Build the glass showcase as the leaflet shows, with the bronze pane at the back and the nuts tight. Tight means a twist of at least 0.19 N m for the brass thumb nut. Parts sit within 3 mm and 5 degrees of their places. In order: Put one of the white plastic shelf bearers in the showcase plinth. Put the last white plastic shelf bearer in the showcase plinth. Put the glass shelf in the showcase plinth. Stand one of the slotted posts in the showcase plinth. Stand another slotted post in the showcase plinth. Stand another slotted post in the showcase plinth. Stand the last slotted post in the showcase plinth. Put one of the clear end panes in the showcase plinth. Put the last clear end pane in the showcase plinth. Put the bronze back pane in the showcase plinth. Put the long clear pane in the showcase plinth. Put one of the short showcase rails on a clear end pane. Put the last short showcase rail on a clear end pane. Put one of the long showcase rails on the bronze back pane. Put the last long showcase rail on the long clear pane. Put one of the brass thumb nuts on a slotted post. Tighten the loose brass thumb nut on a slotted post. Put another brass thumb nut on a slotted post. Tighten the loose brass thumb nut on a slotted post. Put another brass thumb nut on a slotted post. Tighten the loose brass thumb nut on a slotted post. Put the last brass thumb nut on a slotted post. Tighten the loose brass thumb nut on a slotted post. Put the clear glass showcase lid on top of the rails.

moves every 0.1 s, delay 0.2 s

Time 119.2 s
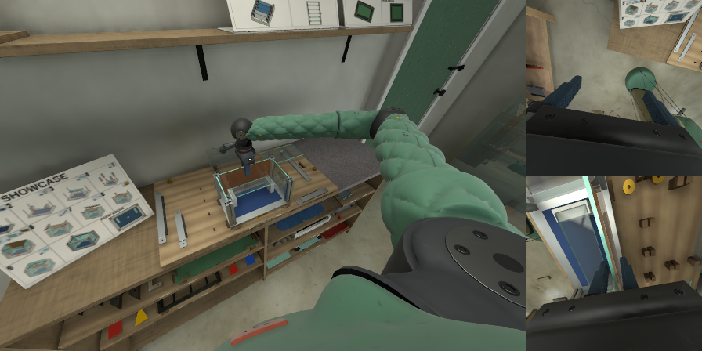C543 R477635400500600500454500589022e602568383 L314527258500600500589500545110e337501136 E473543

R490461523
R481474540501500500500
R475488551
R473498555501500501500
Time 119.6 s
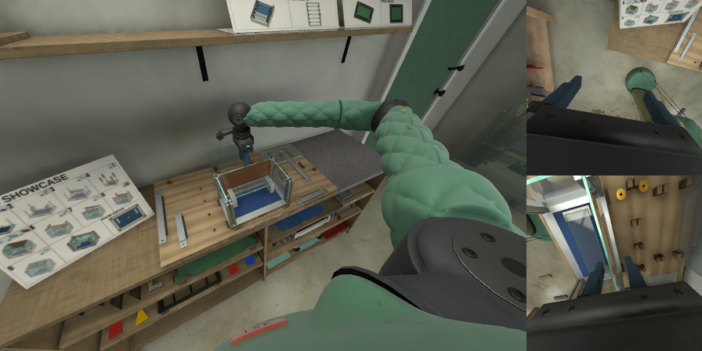C543 R475621405500600500454500589038e600562385 L314527258500600500589500545110e336501137 E473543

R473501555502500501500
R475501553e456501511
R476500550502500501500e456499510
R479500544
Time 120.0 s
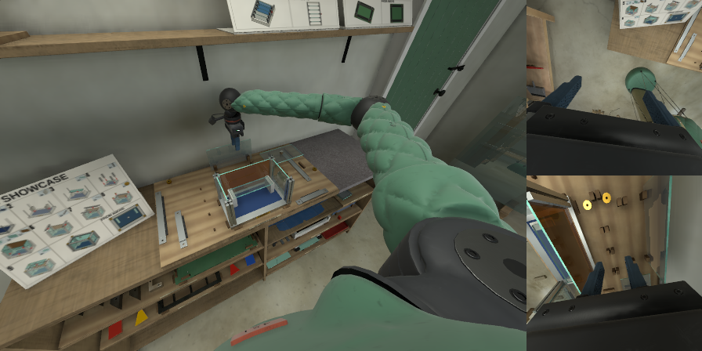C543 R463618427499600501454499589038e585561390 L314527258500600500589500545110e337501136 E473543

R484501533502500501500
R491500520
R498500509
hold
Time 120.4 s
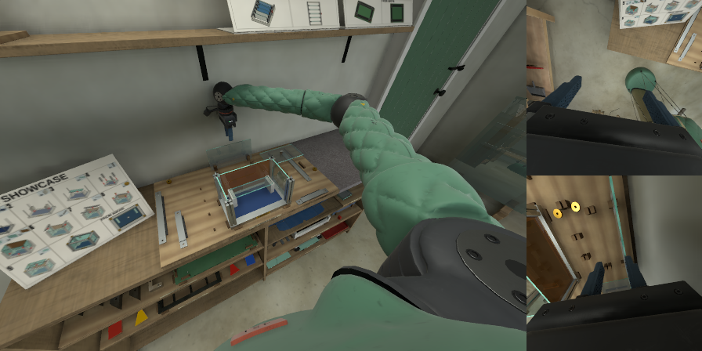C543 R453619446498600502454497589038e571561393 L314527258500600500589500545110e337501136 E473543

R502499499
hold
hold
hold
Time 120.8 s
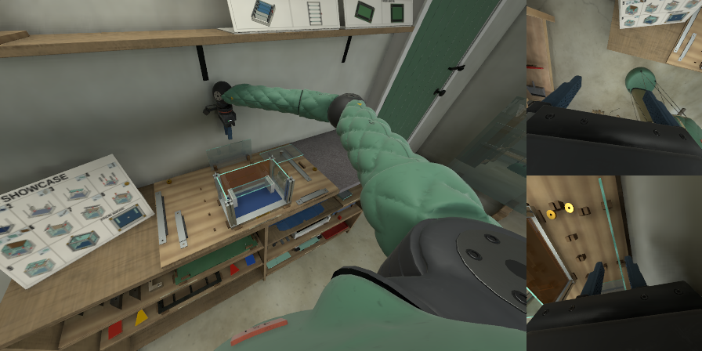C543 R452619449498600503454496589038e569561393 L314527258500600500589500545110e337501136 E473543

R501507500
R502515501
R502527501
R501536501
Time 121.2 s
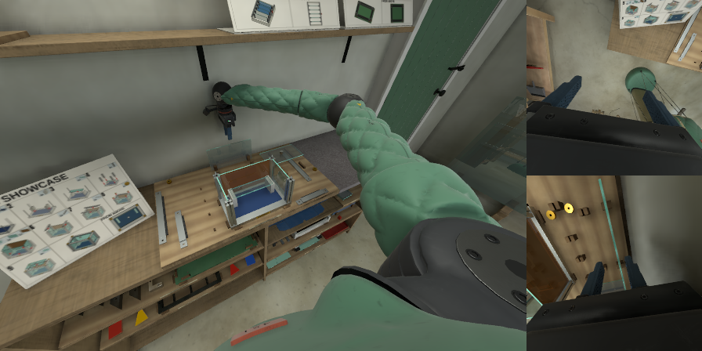C543 R452620449498600503454496589038e569562393 L314527258500600500589500545110e337501136 E473543

R501537501
R500531501
R500522500
R501515499
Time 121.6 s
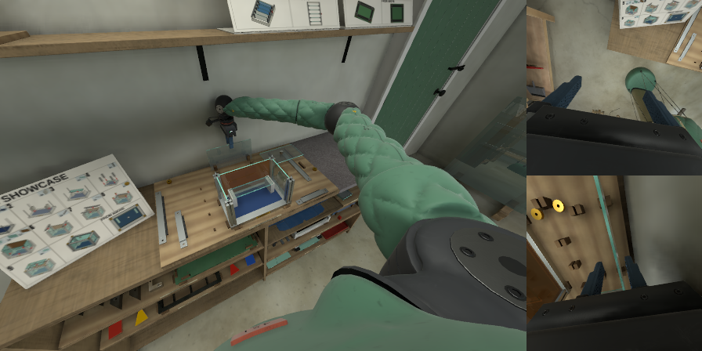C543 R452635450498600503454497589038e567568392 L314527258500600500589500545110e337501136 E473543

R502506500
hold
hold
R501499499501500500462
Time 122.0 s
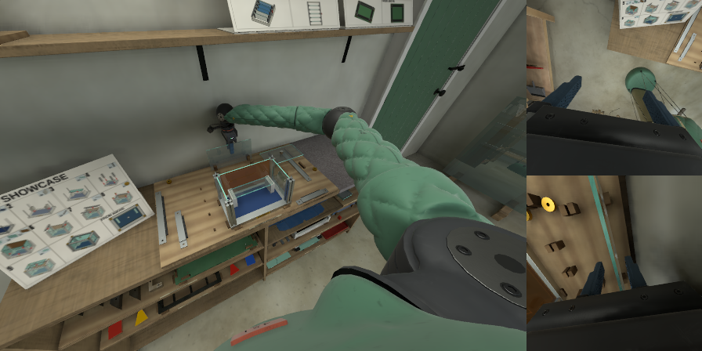C543 R452642450498600503454496589038e567572392 L314527258500600500589500545110e337501136 E473543

hold
hold
hold
hold
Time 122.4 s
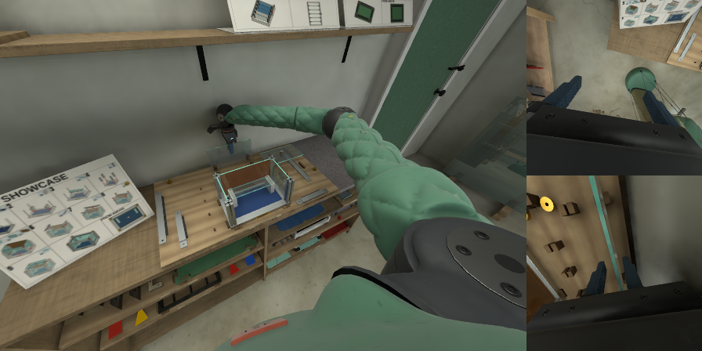C543 R452643450498600504454496589019e567572392 L314527258500600500589500545110e337501136 E473543

hold
R502498498501500501500
hold
hold
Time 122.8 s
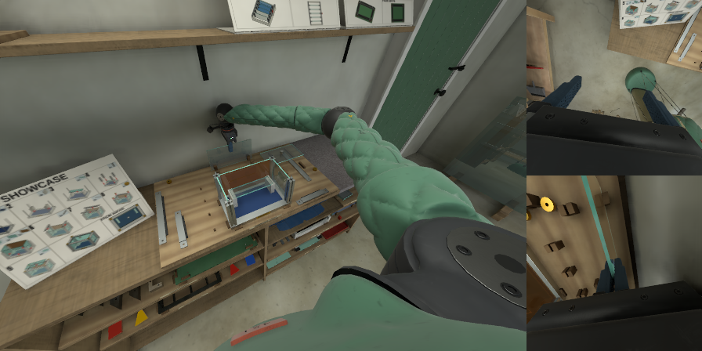C543 R452642450499600503454497589004e566571392 L314527258500600500589500545110e337501135 E473543

R502491498
R502482498
R502464498
R502443497
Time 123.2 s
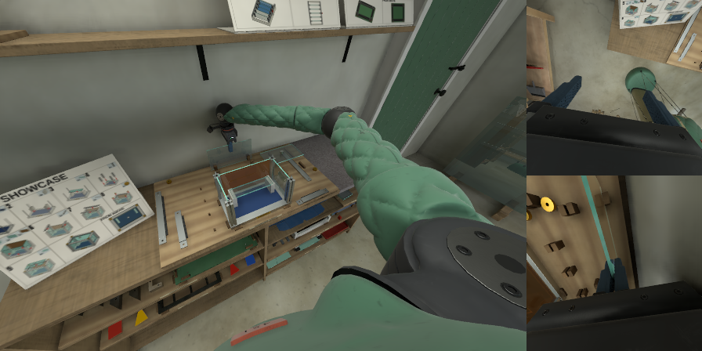C543 R452642449499600502454498589004e566571391 L315527258500600500589500545110e338501135 E473543

R503430495
R505439492e499474502
R509446486
R513454479
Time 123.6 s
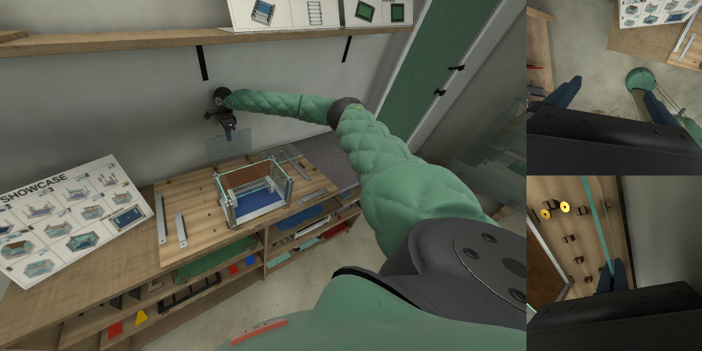C543 R453621448498600504454496589004e569564393 L315527257500600500589500545110e337502135 E473543

R518464468499500500500
R523470458
R526478452499500500500
R527485449
